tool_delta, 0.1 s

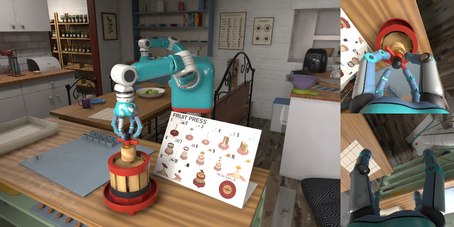R -191 313 1953, 0 100 0, -15 0 -99, 126, tips 0 -73 123, 72 0 123, 0 72 123, -72 0 123. L -154 357 846, 0 100 -1, -26 -1 -97, 44, tips 0 28 123, 29 0 123, 0 -29 123, -28 0 123. Base. Camera 632, 0 31 95, 100 0 0

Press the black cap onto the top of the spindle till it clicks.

R500500500 L500497475500500500503t500505500i505500500m500496500r495500500 B500500500
